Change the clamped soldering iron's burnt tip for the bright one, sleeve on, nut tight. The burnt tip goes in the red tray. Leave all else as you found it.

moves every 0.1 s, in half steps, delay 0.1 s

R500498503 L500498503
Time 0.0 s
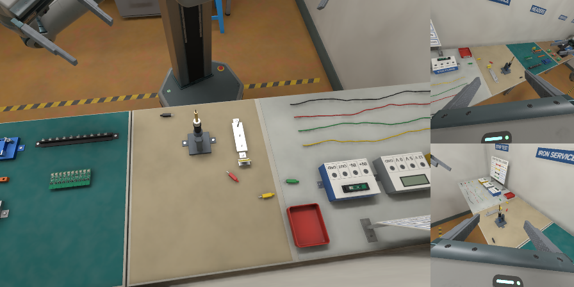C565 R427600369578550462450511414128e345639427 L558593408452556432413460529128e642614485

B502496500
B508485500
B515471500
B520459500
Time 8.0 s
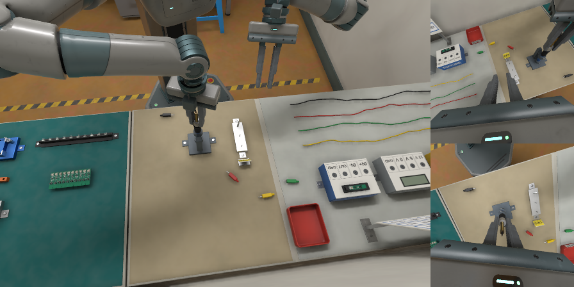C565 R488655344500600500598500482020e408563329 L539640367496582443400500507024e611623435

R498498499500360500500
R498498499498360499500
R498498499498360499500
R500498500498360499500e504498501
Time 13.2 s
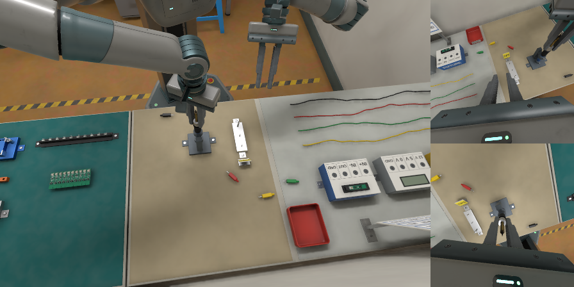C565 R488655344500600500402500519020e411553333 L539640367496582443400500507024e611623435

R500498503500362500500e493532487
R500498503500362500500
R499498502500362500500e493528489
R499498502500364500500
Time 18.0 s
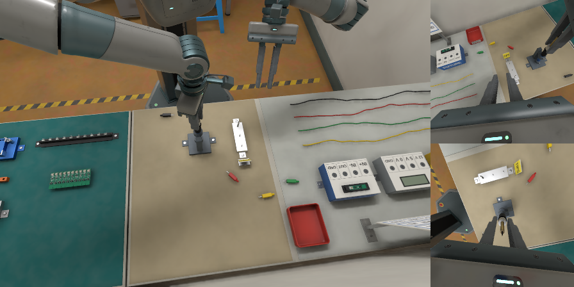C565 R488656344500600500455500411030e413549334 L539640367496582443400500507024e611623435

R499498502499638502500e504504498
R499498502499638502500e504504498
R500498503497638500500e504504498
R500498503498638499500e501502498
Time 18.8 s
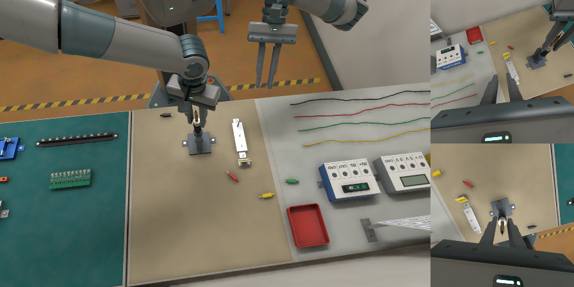C565 R488655344500600500409500542030e413549334 L539640367496582443400500507024e611623435

R499498502500592500500
hold
R499498502500516500500
hold
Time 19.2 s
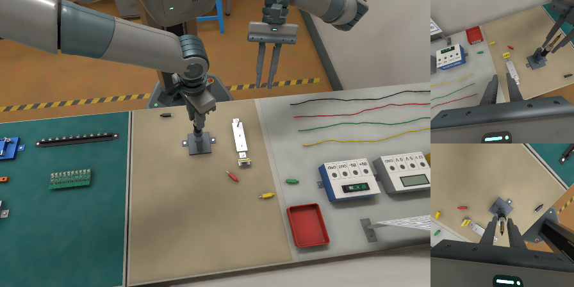C565 R487655344500600500440500580030e413548334 L539640367496582443400500507024e611623435

hold
hold
R500498503500464500482
R500498503500426500500e495522491
R499498502500392500500
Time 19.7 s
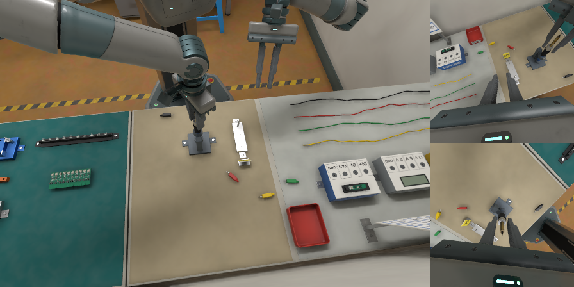C565 R488655344500600500433500574020e412549334 L539640367496582443400500507024e611623435

R499498502500376500500e490530487
R499498502500366500500
R499498502500364500500e493532487
R499498502500362500500
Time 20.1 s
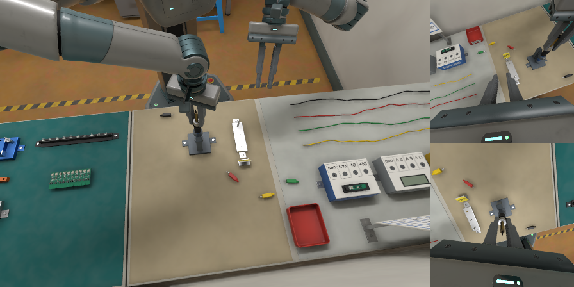C565 R488655344500600500401500510020e411554332 L539640367496582443400500507024e611623435

R499498502500362500500e492532488
R499498502500362500500
R500498503500364500500e495528491
R500498503500364500500
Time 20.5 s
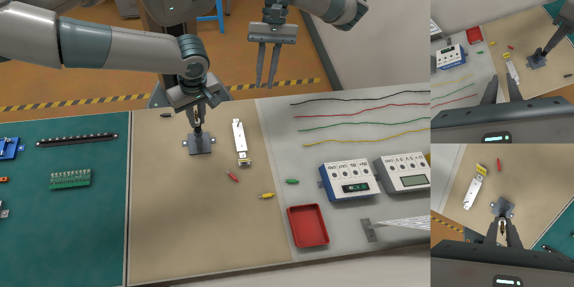C565 R487655344500600500418500442020e409557331 L539640367496582443400500507024e611623435

R500498503500362500500e496526492
R500498503500362500500
R500498503502362501500e499524492
R500498503502362501500
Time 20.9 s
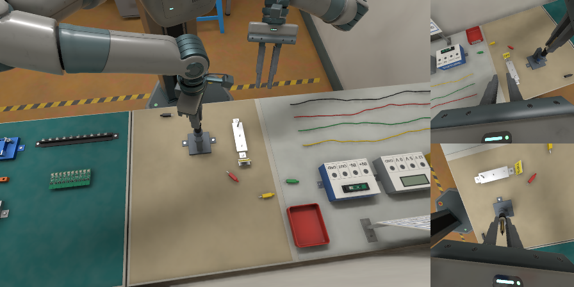C565 R487655344500600500486500401020e408561330 L539640367496582443400500507024e611623435

R500498503500362500500
R500496503500362500500
R500496503500362500500
R500496503500362500500
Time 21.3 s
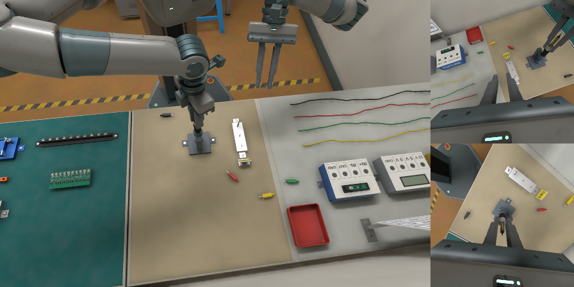C565 R487655344500600500570500429020e408563329 L539640367496582443400500507024e611623435

R500496503502362501500
R500496503502364501500e506500499
R500496503502364501500
R499496504500362500500
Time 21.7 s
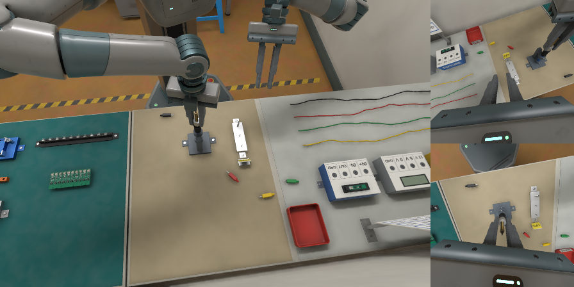C565 R488655344500600500600500502020e408563329 L539640367496582443400500507024e611623435

R499496504500362500500e503500500
R499496504500362500500
R499496504500362500500
R499496504500362500500e504498501
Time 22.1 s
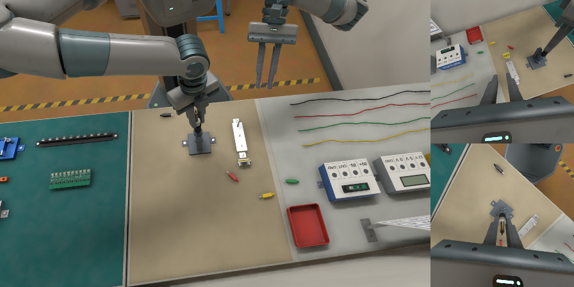C565 R488655344500600500574500567020e408563329 L539640367496582443400500507024e611623435

R499496504500370500500
R499496504500408500500
R499496502502450501500
hold
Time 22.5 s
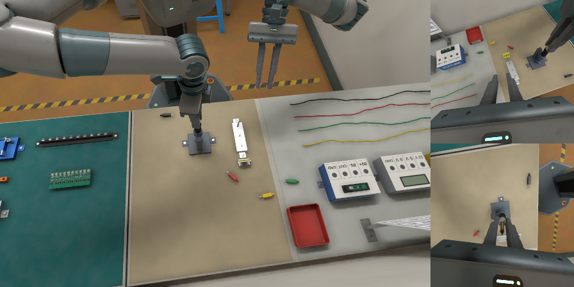C565 R488655344500600500506500600020e408563329 L539640367496582443400500507024e611623435

R499496502500496500500
hold
hold
hold
R499496504500536500510e513468510
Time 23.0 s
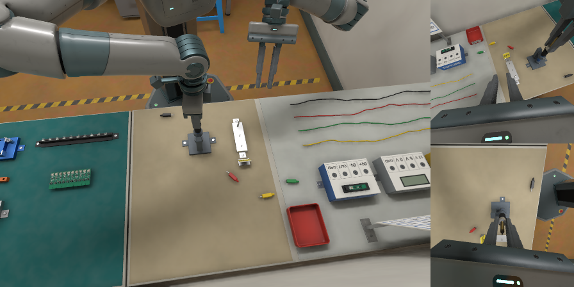C565 R488655344500600500502500600020e408563329 L539640367496582443400500507024e611623435

R499496502500574500500
R499496502499610502500
R499498502500626500500
R500500503500634500500e512476507
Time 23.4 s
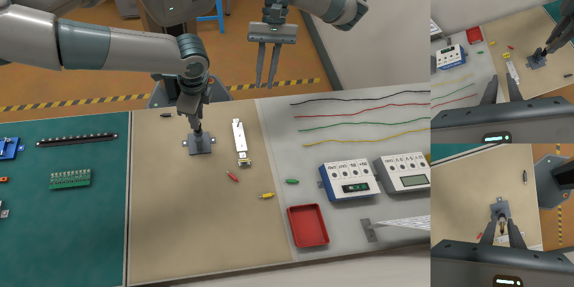C565 R487655344500600500536500593030e409557331 L539640367496582443400500507024e611623435

R499500502500636500500
R499500502500638500500e512480507
R499498502498638499500
R499498502500638500500e513478510
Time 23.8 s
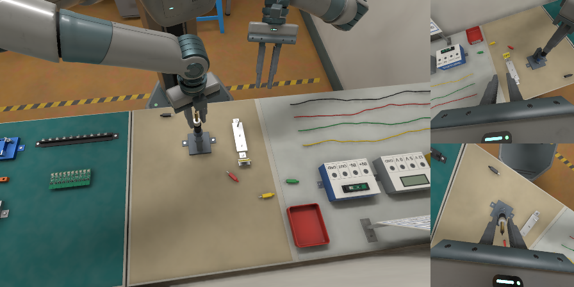C565 R488655344500600500592500540030e411552333 L539640367496582443400500507024e611623435

R500498503500638500500e512482507
R499498502500638500500e509492505
R499498502500638500500e507498501
R499498502500638500500e503502500
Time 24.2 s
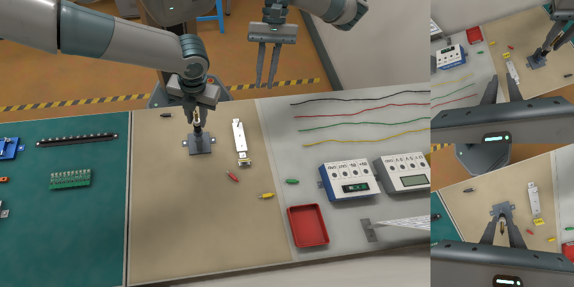C565 R488655344500600500587500451030e413548334 L539640367496582443400500507024e611623435

R500498503500638500500e504504498
R500500503500638500500e504506498
R500498503497638500500e502504497
R499498502497638500500e502504497
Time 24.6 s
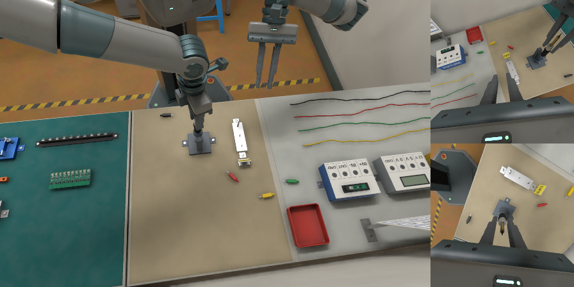C565 R488655344500600501533501406030e413548334 L539640367496582443400500507024e611623435

R499498502500638500500e504504498
R499500502500638500500e501504498
R499500502500638500500e501504498
R499500502498638499500e503504500
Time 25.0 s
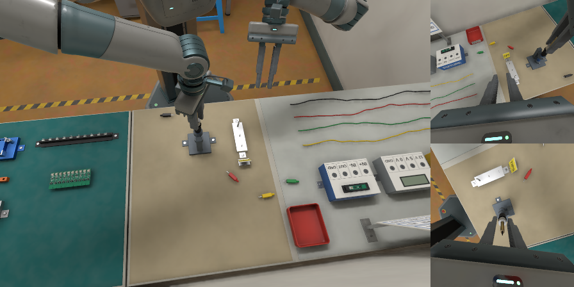C565 R488655344500600500454500411030e413548334 L539640367496582443400500507024e611623435

R500498503498638499500e504502498
R500498503500638500500e504504498
R499498502500638500500e504504498
R499500502500638500500e504504498
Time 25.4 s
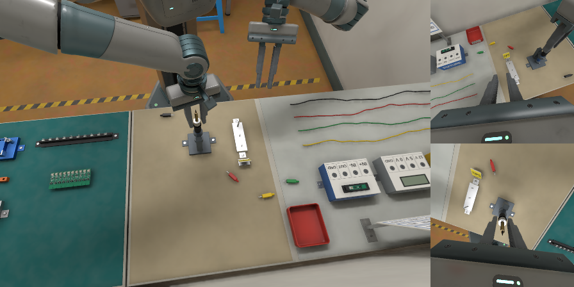C565 R488655344500600500404500473030e413548334 L539640367496582443400500507024e611623435

R499500502499638502500e502504497
R499498502499638502500e504504498
R499498502500632500500e504504498
R500498503500594500500
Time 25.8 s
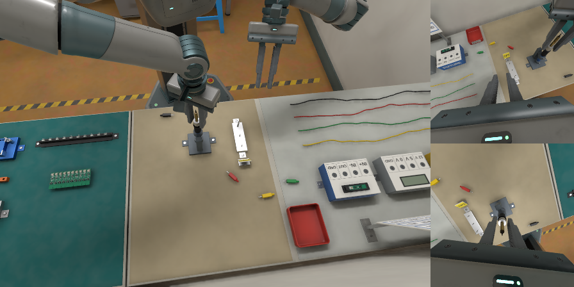C565 R487655344500600500420500560030e413549334 L539640367496582443400500507024e611623435

hold
hold
R499498502
hold
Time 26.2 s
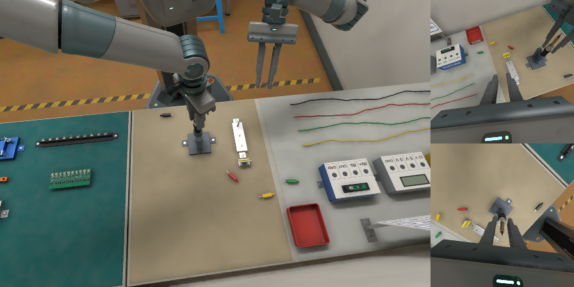C565 R488655344500600500443500582030e413548334 L539640367496582443400500507024e611623435

hold
R499498502500464500482e495514493
R499498502500426500500
R499498502500392500500e492530488
R499498502500374500500
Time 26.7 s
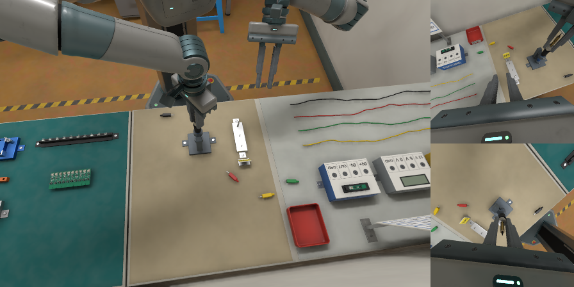C565 R488655344500600500429499571020e412549334 L539640367496582443400500507024e611623435

R499498502500366500500e490532487
R499498502500364500492
R499498502500362500500e492530488
R499498502500362500500
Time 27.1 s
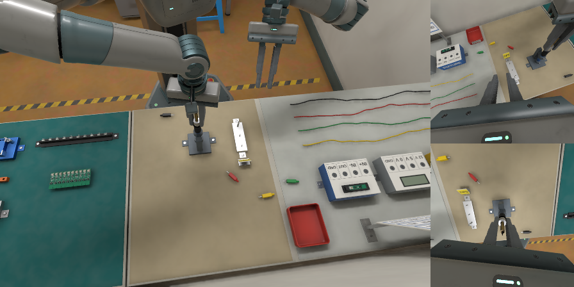C565 R488655344500600500400500502020e410554332 L539640367496582443400500507024e611623435

R499498502500362500500e493530489
R499496502500362500500
R499496502500362500500e495528491
R499496502500362500500
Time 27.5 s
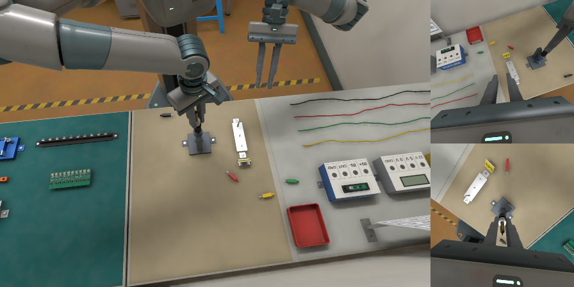C565 R487655344500600500438500422020e409559330 L539640367496582443400500507024e611623435

R499496502500362500500e496526492
R499496502500362500500
R499496502500362500500
R499496502500362500500
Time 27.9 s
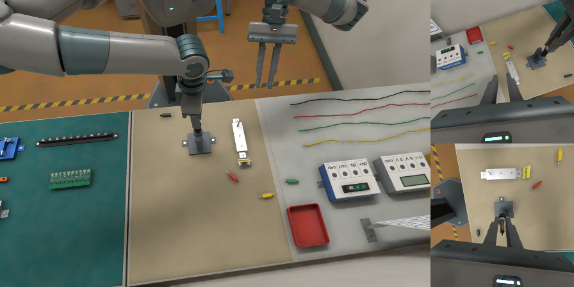C565 R487655344500600500505500400020e408562330 L539640367496582443400500507024e611623435

R499496502500362500500
R499496502500362500500
R499494502500362500500
R499494502500362500500
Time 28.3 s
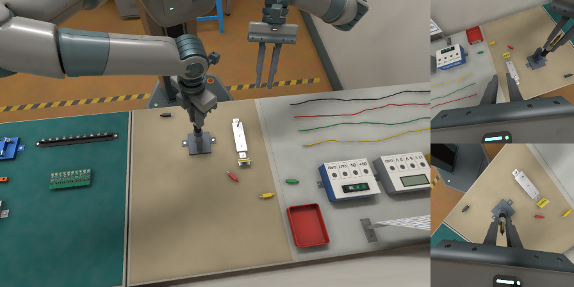C565 R488655344500600500576500435020e407563329 L539640367496582443400500507024e611623435

R499494502500362500500
R499494502500362500500e507498501
R499494502499362502500
R499494502499360502500
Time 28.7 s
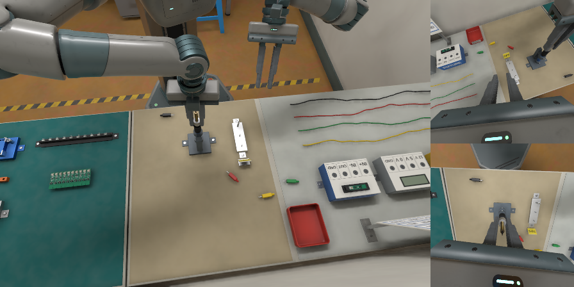C565 R488655344500600500599500511020e407563329 L539640367496582443400500507024e611623435

R499494502500360500500
R499494502500362500500
R499492502500362500500e504496501
R499492502500370500500e504494501
